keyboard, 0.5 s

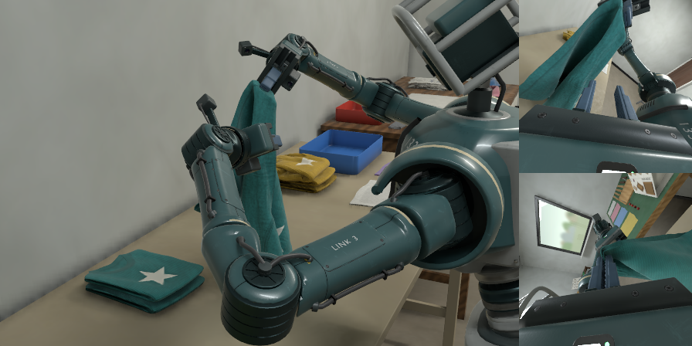R 11 218 1223, -28 22 -94, -49 80 33, 3. L 11 304 1125, 43 21 88, 85 -42 -31, 35. Base. Camera 676, 0 30 95, 100 0 0

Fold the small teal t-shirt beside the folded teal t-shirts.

R> d5 r12 w5 i5 q1 j8 x2 L> a5 f3 s11 z2
